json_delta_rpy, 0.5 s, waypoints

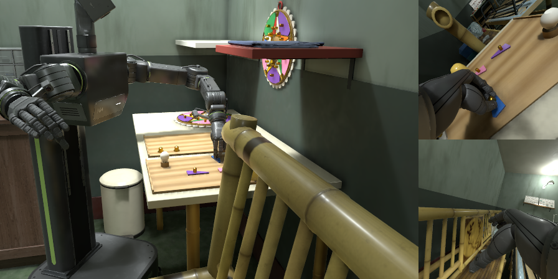R 390 -577 258, 72 1 -69, 53 -65 54, 81, tips 13 -10 103, 18 89 104, 3 90 105, -11 90 102, -24 88 86. L 502 63 26, 0 0 -100, -47 88 0, 6, tips 13 -27 105, 20 -45 106, 6 -46 105, -8 -34 54, -18 -33 49. Base. Camera 815 -1084 437, -27 92 -29, 96 29 1

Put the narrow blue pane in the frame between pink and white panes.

{"right": {"position": {"x": 0.1, "y": 0.7, "z": 0.4}, "index": {"index_x": 0.0, "index_y": -0.1, "index_z": 0.0}, "middle": {"middle_x": 0.0, "middle_y": -0.1, "middle_z": 0.0}, "ring": {"ring_x": 0.0, "ring_y": -0.1, "ring_z": 0.0}}, "left": {"position": {"x": -17.7, "y": 47.5, "z": 36.8}, "rotation": {"roll": -0.3, "pitch": -0.1, "yaw": 11.4}, "grip": 0.00, "thumb": {"thumb_x": 0.2, "thumb_y": -3.7, "thumb_z": -0.9}, "index": {"index_x": -0.1, "index_y": 2.8, "index_z": -0.5}, "middle": {"middle_x": -0.1, "middle_y": 1.2, "middle_z": -0.5}, "ring": {"ring_x": 0.0, "ring_y": 0.0, "ring_z": -1.2}, "little": {"little_x": 0.5, "little_y": 0.0, "little_z": -1.1}}, "base": {"forward": -0.2, "left": 0.0, "turn_left": 0.0}}
